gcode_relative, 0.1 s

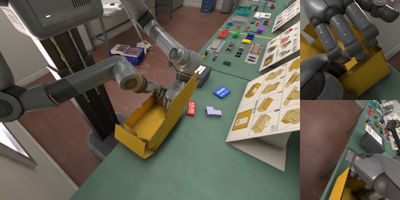R 381 63 873, 8 -5 -100, 9 100 -4, 0, tips 66 95 79, 27 81 105, 6 88 112, -16 79 106. L 457 122 830, 0 0 -100, 0 100 0, 11, tips 16 -38 123, 25 -64 124, 6 -67 124, -14 -67 120. Base. Camera 664 -266 1347, -45 51 -73, 80 60 -6

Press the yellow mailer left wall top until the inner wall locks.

T1 G91 G1 X-0.4 Y1.2 Z7.2
T2 G91 G1 X-0.1 Y0.2 Z1.6 A0.0 B0.0 C0.0 S7.3
